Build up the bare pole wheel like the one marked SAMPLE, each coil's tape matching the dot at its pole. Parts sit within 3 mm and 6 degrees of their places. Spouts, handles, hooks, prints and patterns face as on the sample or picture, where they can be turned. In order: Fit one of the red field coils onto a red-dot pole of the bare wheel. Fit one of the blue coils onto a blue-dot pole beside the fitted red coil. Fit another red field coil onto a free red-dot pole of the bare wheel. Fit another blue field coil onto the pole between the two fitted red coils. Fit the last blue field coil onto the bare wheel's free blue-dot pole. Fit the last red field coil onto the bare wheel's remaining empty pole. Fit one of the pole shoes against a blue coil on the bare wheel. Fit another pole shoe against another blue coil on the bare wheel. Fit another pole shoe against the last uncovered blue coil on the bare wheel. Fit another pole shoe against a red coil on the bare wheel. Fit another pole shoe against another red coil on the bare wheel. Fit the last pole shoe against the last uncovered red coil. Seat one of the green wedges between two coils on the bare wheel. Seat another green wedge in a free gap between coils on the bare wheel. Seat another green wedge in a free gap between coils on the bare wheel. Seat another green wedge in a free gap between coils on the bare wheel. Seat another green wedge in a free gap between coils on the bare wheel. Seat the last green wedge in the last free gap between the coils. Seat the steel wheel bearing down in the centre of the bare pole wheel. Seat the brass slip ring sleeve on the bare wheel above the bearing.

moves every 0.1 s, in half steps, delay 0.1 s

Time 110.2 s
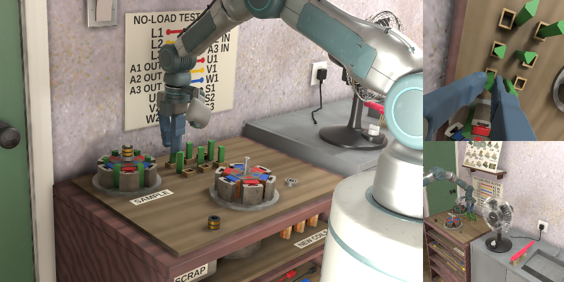C519 R483635602501600500568499426014e536520539

R530398474
R548414457
R566440441
R583460430
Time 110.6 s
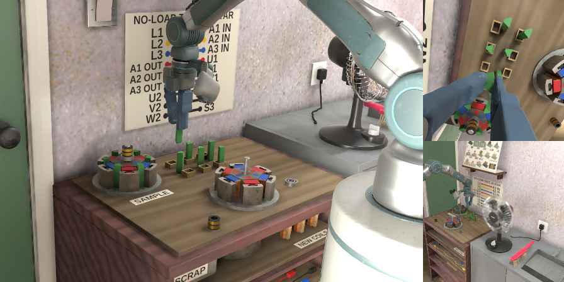C519 R488617597500600500568500426014e542503533

R591476424496498498500
R593478420
R593480420
R595480419
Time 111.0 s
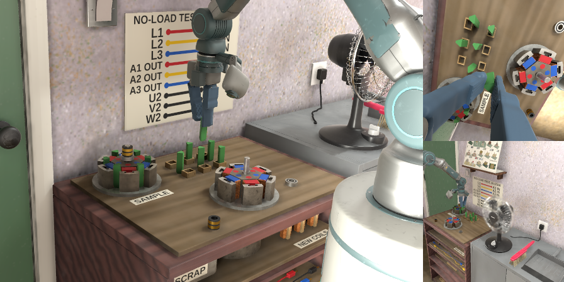C519 R505610583500600500568500427014e552486524

R596482421
R593484420498500497500
R589496425
R583514430498498497500
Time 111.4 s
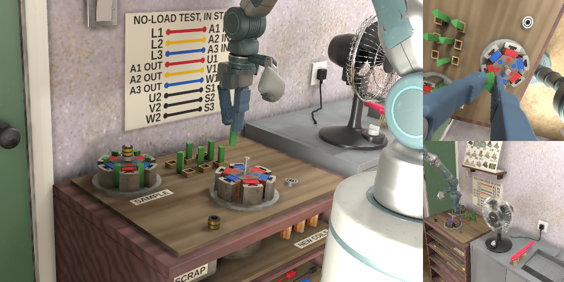C519 R524607567501600499568499427014e563473514

R568544443
R551566457
R530566474
R519550485
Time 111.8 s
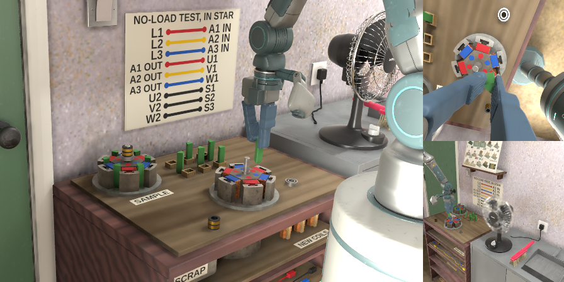C519 R538614556502600498569498427014e567471512

R509524491
hold
hold
hold
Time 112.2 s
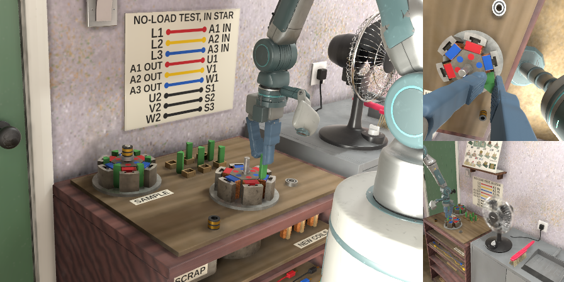C519 R540621554502600498569497428014e565474515

hold
R499502498500502500500
R499508498499504498500
R500514497
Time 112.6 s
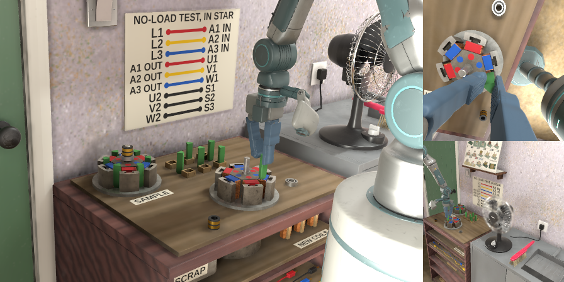C519 R540622554502600498568497427014e565474516

R500520497
R500528497
R500534497
R500540497
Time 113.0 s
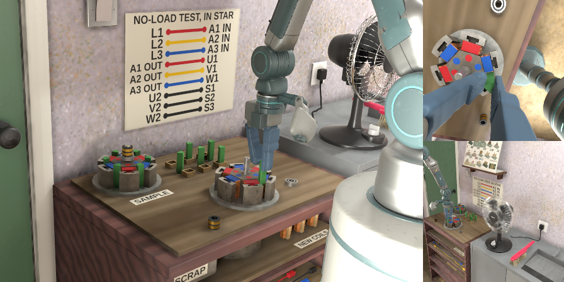C519 R540626554503600498568496426014e563476518

R499546498
R499534498
hold
hold
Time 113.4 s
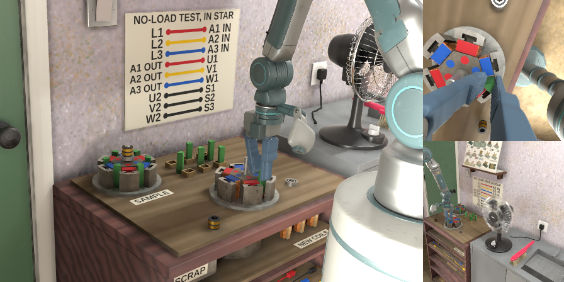C519 R540632554503600497568496426014e560480523

R500506497
hold
R500504497
R500498497
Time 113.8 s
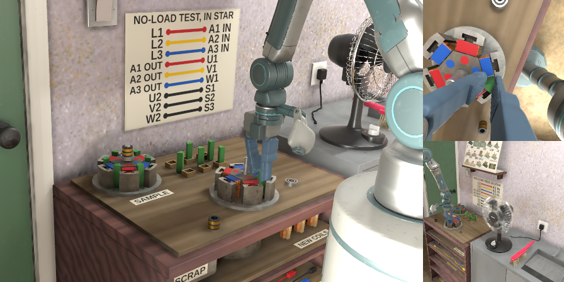C519 R540632554503600498568496426014e560480523

R500496497500500500510
R500496497500500500505
hold
hold
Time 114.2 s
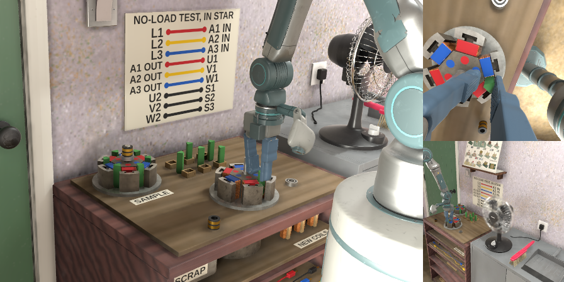C519 R540632554503600497568496426021e560480523

hold
hold
R502484496
R502460496
R500454497501500502500
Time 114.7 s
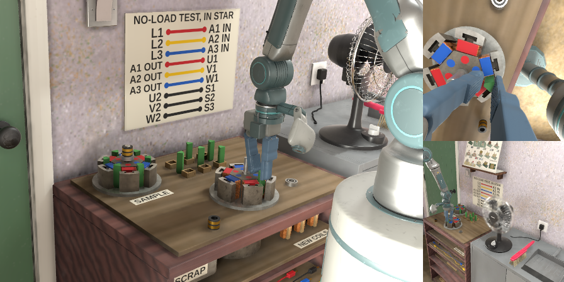C519 R540630554503600497568496426019e561480522

R494472502505500504500
R492500506
R493514505
R498520501
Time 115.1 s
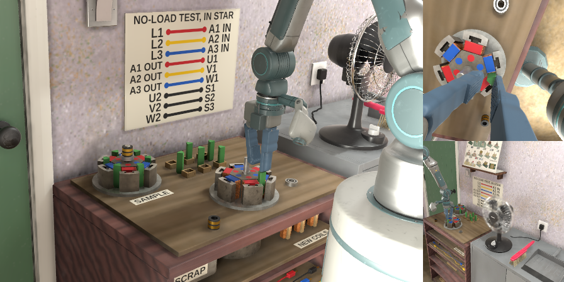C519 R539627554501600500568499426019e563476518

R500520497501500502500
R502524496
R500530497
R502526499
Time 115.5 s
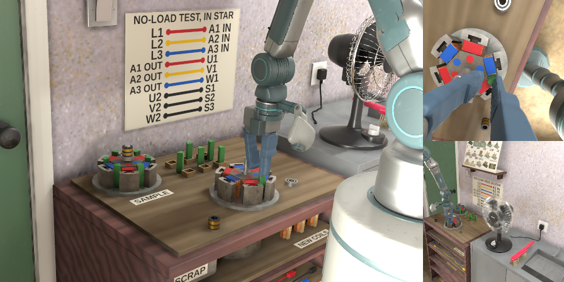C519 R539630554501600500568500426019e561478521

hold
R502500499
hold
hold
hold
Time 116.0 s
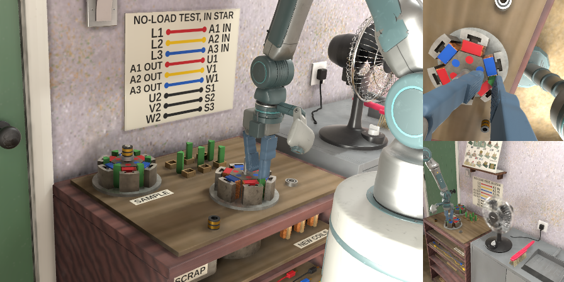C519 R539631555501600500568499426019e561479522

hold
R500496497
R500490497
R500470497
R496446501500500500509
R480428514500498500500
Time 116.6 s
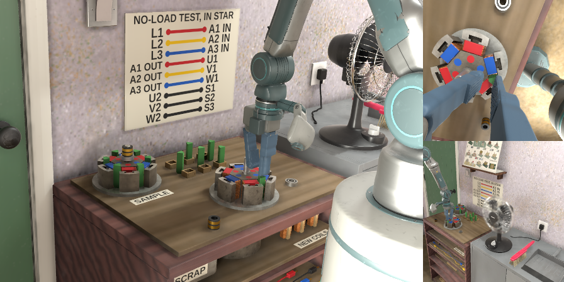C519 R539628555501600500568499426019e562478520

R457428530500494500500
R433460547500492500500
R416496561500490500500
R406522568500490500500
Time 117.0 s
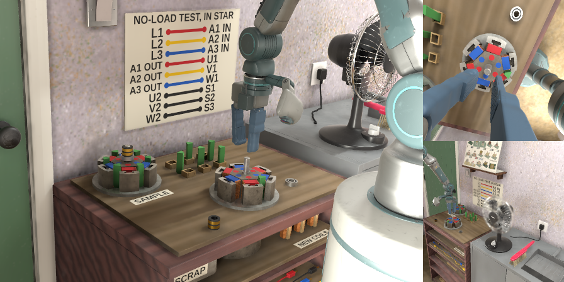C519 R529617562501600500570499429028e563474515

R406528571501490502500
R408528567501490502500
R408528567501488502500
R406528568501488502500
